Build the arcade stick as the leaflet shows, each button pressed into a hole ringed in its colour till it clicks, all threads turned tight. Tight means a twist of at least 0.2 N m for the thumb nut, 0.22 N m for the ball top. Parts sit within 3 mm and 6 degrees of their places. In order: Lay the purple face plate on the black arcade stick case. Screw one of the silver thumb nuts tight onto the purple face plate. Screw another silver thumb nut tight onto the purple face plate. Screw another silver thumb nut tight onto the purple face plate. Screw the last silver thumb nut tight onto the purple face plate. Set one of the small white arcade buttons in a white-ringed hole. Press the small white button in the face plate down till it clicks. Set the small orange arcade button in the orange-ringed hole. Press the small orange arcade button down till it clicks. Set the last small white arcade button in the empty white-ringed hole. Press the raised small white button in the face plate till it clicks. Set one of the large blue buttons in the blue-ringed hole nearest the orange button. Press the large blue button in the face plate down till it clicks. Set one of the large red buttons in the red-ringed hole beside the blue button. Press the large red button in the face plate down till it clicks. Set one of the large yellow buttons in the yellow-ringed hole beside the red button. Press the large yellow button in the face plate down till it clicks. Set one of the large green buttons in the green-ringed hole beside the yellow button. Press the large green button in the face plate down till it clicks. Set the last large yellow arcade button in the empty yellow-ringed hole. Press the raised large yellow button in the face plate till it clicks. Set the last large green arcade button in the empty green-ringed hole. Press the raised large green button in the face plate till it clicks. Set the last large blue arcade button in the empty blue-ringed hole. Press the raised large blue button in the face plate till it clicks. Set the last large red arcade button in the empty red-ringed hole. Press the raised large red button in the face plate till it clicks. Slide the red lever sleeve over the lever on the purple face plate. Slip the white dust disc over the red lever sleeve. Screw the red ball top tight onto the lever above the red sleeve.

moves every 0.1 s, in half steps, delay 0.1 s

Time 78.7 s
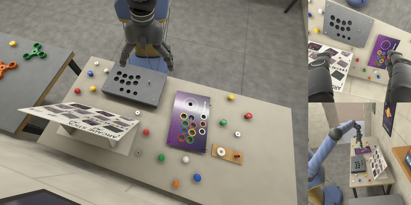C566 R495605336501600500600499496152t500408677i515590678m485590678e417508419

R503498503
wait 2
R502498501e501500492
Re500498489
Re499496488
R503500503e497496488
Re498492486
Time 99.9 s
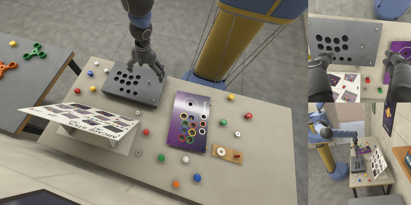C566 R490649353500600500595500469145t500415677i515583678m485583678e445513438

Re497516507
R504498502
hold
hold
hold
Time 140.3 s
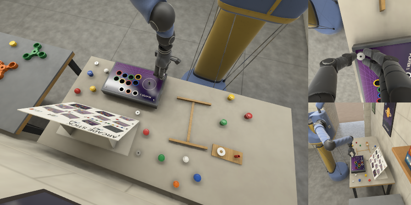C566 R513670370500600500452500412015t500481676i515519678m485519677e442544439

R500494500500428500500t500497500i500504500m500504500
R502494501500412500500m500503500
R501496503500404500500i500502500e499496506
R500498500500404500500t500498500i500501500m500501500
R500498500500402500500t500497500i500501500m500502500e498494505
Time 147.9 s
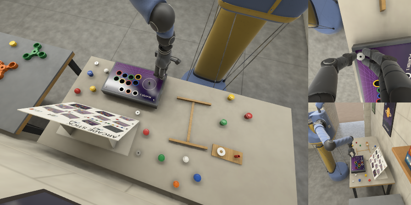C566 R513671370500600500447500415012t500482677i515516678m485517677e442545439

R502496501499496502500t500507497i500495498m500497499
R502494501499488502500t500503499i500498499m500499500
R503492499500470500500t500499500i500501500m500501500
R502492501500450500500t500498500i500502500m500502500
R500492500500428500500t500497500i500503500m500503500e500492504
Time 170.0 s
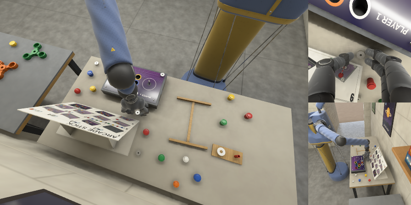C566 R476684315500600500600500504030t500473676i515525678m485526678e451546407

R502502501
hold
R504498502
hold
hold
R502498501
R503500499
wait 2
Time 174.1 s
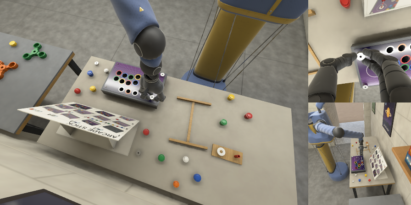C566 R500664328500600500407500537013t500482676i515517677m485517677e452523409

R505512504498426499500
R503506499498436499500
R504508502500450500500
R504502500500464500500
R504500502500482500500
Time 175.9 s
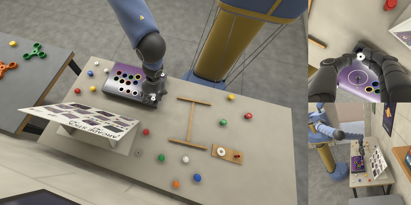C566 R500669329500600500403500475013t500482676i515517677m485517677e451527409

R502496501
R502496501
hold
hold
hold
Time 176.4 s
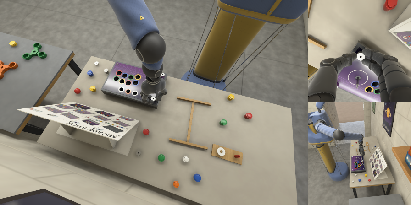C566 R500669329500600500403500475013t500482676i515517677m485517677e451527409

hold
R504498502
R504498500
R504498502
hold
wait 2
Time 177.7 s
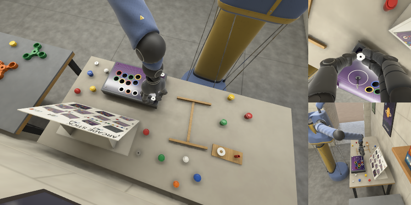C566 R500669329500600500403500475012t500482676i515517677m485517677e451527409

hold
hold
hold
R504500502
R504504502
R502508501
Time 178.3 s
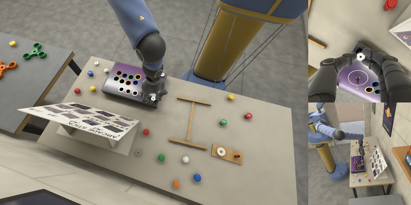C566 R500669329500600500403500475012t500482676i515516677m485517677e451527409

R502496501
hold
hold
R504498502
hold
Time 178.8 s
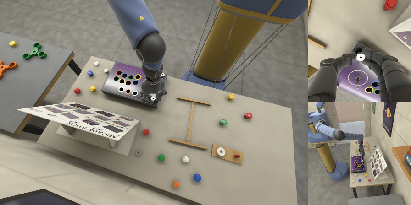C566 R500669329500600500403500475012t500482676i515516677m485517677e451527409

hold
hold
R502494501t500507497i500496499m500494498
R502492501
R504492502
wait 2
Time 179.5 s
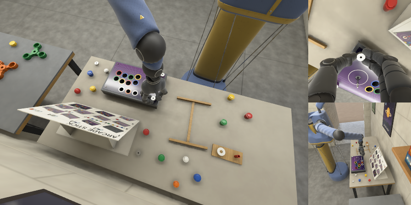C566 R500668329500600500403500475012t500482675i515517677m485517677e451527409

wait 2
R505496498
hold
R504498500
R504500502
R504502502
R502502501
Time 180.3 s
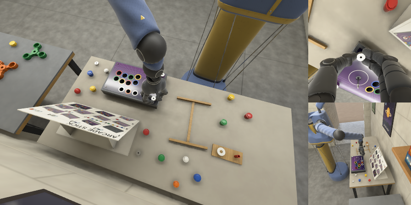C566 R501669329500600500403500475012t500482675i515517677m485517677e451527408

R502504501
R504504502
R504504502
R502502501
R502500501
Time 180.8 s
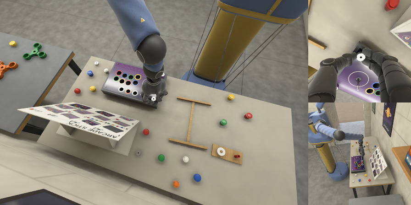C566 R501670329500600500403500475012t500482675i515517677m485517677e451528408

hold
hold
hold
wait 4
R502496501500508500500
R503496499500522500500
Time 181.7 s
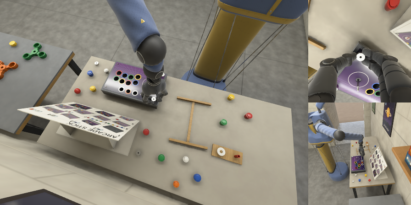C566 R501671329500600500403500477012t500481676i515516677m485517677e451528408

R503496499500542500500
R503496499500560500500
R501496498499578502500
R501496498499592502500e498520504
R499496497500598500500
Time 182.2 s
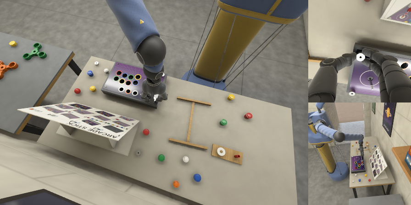C566 R500671328500600500404500526012t500481676i515516677m485517677e451532409

R499496497500598500500
R498496499500600500500
R498496499499600502500
R497496501499598502500
R497496501499600502500e496510509
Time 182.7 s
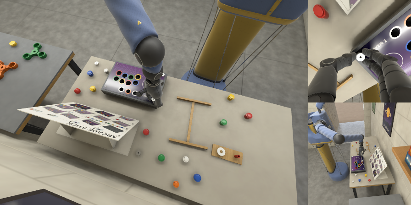C566 R500671328500600500469500595012t500481676i515516677m485517677e449539412

R497496501499600502500
R497496503499598502500
R496496505500598500500
R496496505500600500500
R498496505499600502500e498512505
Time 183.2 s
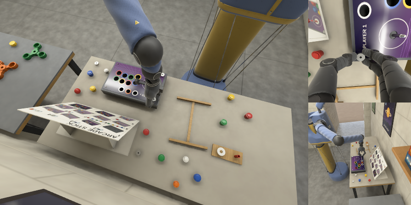C566 R499670328501600500556500583012t500482675i515516677m485518677e448543414

R499498506499598502500
R499498506500600500500
R499496506502600501500
R501498507502600501500e499518506
R501498507501600503500
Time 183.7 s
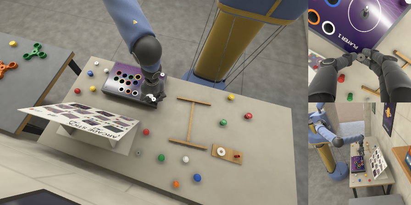C566 R499671329500600500600500507012t500482675i515516677m485518678e448547416

R503498508499598502500e499514508
R504498506499598502500
R504498506500600500500
R505498504500600500500e500516504
R506498505500600500500
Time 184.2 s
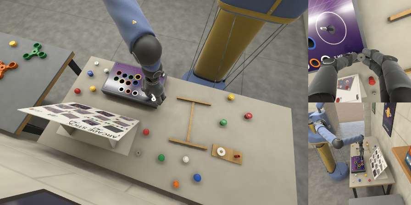C566 R499671330500600499568499426012t500483675i515517678m485519678e447550418

R507498503502598501500
R505498502502598501500e501512498
R506498501500600500500
R506496501500600500500
R504498500500600500500
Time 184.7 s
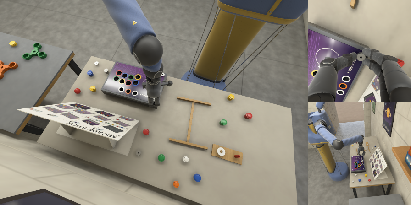C566 R500671330500600500484500401012t500483675i515517678m485518678e447554419

R504498500499594502500e502504496
R504498500499578502500e503482488
R504496500500558500500
R503498499500532500500e502494496
R502498501500510500500
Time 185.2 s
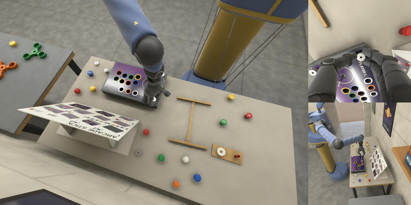C566 R501671329500600500431500428012t500482675i515516677m485518678e448552417

hold
hold
R502494501500496500500t500504499i500497499m500495499
R499492502500488500500t500501500i500499500m500499500
R499490502500472500500t500499500i500501500m500501500
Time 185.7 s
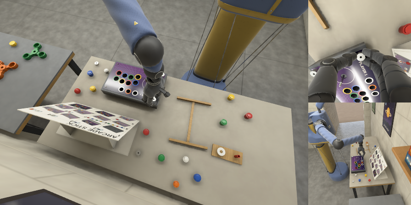C566 R501670329500600500431500427013t500482676i515516678m485518678e448552417

R499490502500450500500t500498500i500502500m500503500
R499492502500426500500t500497500i500503500m500504500e499484497
R499494502500410500500t500497500i500503500m500504500
R500496500500402500500t500498499i500503499
R500496500500400500500e502490496
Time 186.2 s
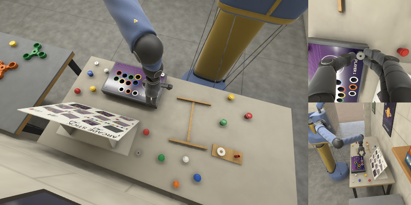C566 R500669329500600499493499400022t500477676i515521678m485523678e447549417

R502498501500400500500t500499500i500502500m500501500
R502498501500400500500t500498501i500502501m500501500e500486496
R501500503500400500500i500502501m500501500
R500496500500400500500t500498501e502486495
R501492498500400500500m500501500
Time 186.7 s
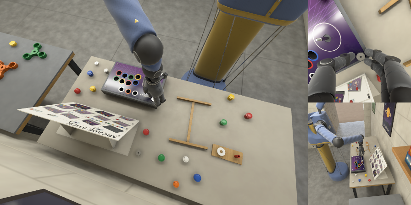C566 R499670329500600499575500434026t500475676i515524678m485524678e448545416

R503496499500400500500i500501500
R502500501500400500500e502488490
R501496498500400500500
R503496497500398500500
R504496500500400500500e504484491
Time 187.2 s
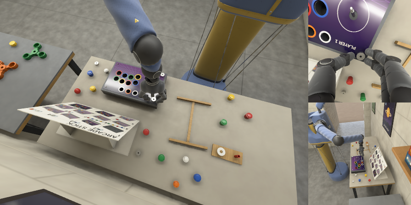C566 R499669328500600500598500519027t500474677i515524678m485525678e448541414

R504498500500400500500
R503496499500400500500
R503496499500398500500e504484491
R504498502500398500500
R504496500500402500500
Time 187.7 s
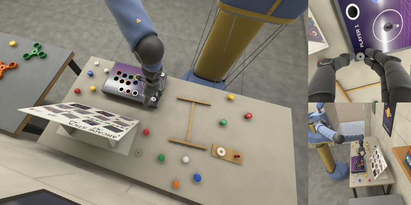C566 R499669328500600500545500589027t500474677i515525678m485525678e449535411

R506498501500400500500e504484491
R506496501500400500500
R505496502500400500500
R504496502500400500500e502480496
R503498503501400498500
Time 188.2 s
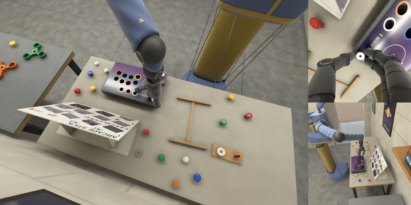C566 R500670328500600500457500590028t500474677i515525678m485525678e451531409

R504496502501400498500
R505496502500400500500e506482492
R505496504500400500500
R503496503500400500500e507480490
R503496503500400500500
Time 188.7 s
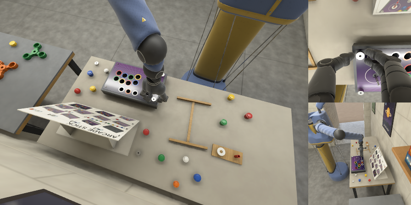C566 R500669329500600500402500521028t500474677i515525678m485525678e452525406

R503498503500402500500
R503500503501418498500e494512508
R501502503501438498500
R501506503500468500500
R504504502
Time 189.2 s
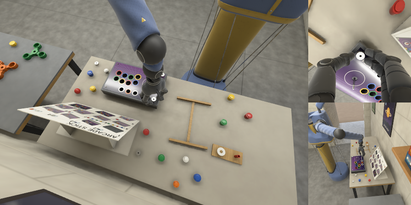C566 R500671329500600500409500459028t500474677i515525678m485525678e452525406

R504502502500498500500
R504500502
hold
Rm500500501
R504498502500502500500t500505500i500495500m500496501
R504496502500504500500m500490501
R504496502500506500500t500505500i500495500m500490500
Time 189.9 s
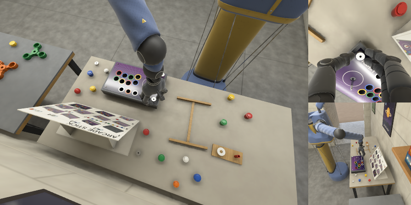C566 R500671329500600500409500458023t500477677i515522678m485524678e452525406

R504494502500508500500t500505500i500495500m500494500
R504494502500514500500t500501500i500498500
R503494499500536500500t500503499i500497499m500497499
R503496499500558500500t500506497i500495497m500494497
R503496499500580500500t500508496i500494497m500493497
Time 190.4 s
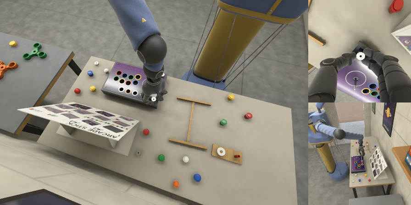C566 R500670329500600500403500476015t500480677i515519678m485516679e452526407

R503496499499592502500t500508497
R501496498499598502500
R501496498499598502500i500495499e493522510
R501494498499598502500t500508497
R499496497499602502500
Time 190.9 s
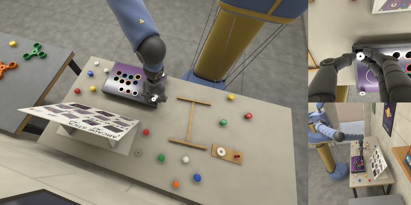C566 R500670329500600500418500557013t500481676i515517677m485515678e450532409

R499496497500604500500e496518509
R498496499500602500500
R498496499499600502500
R498496499499598502500
R497496501499598502500
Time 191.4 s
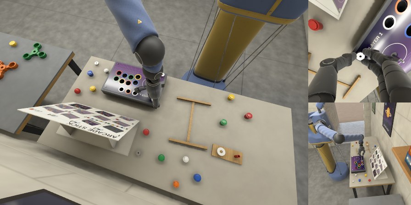C566 R500670328500600500496500600012t500481676i515517678m485515678e449538412

R497496501499598502500e496516509
R497496503500598500500
R498494504500598500500
R498496504500598500500e497516507
R500496504501598503500m500492497
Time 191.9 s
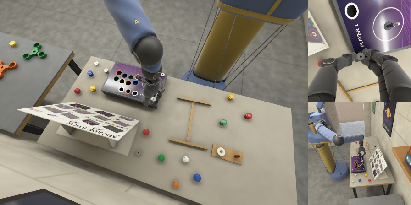C566 R499670328500600499569500572012t500482676i515517678m485516678e448542414

R500496504501600503500
R500496504500600500500e497518512
R502496505500598500500
R502496505499598502500
R504496506499598502500e498516505
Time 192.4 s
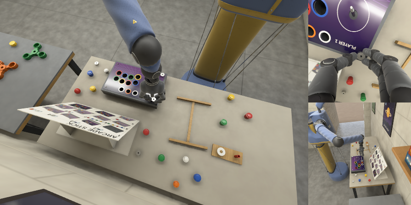C566 R499670329500600500599500483012t500482676i515518678m485517678e448546416

R505496504500600500500
R505496504500600500500
R503496503500598500500e500514504
R505496502500598500500
R505496502500598500500
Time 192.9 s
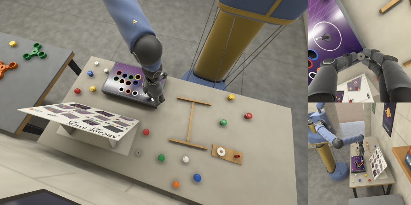C566 R499670329500600500548500412012t500482676i515518678m485516678e447550417

R505496502500598500500e500516504
R504496502500598500500
R504496500499600502500
R504496500499594502500e501504498
R504496500500578500500e501484492
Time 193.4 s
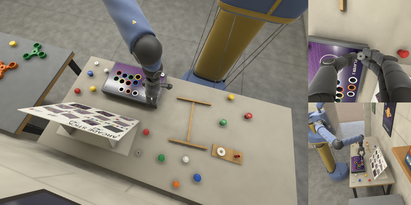C566 R500670329500600499461499408012t500482676i515517678m485516678e448553418

R504496500500556500500e501482492
R503496499500528500500
R502496501
hold
hold
